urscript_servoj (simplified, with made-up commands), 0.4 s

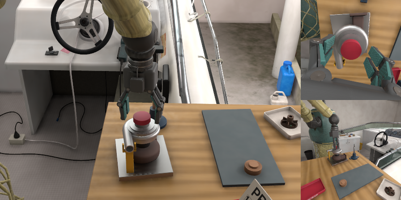R joints 147 32 22 129 -62 -45 -3, 571 -218 984, 0 -1 -100, 85 -52 1, 80. Torso joints 638. Base. Camera 291 -1062 1597, 29 79 -54, 94 -34 0
servoj([2.5657, 0.5532, 0.3846, 2.2457, -1.0741, -0.7908, -0.0441])
rq_move(72)
set_torso([0.638])
set_base([0.000, 0.000, 0.0000])

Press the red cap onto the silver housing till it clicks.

servoj([2.6837, 0.5961, 0.4370, 2.2707, -0.9789, -0.9103, -0.0762])
set_base([0.000, 0.000, 0.0003])
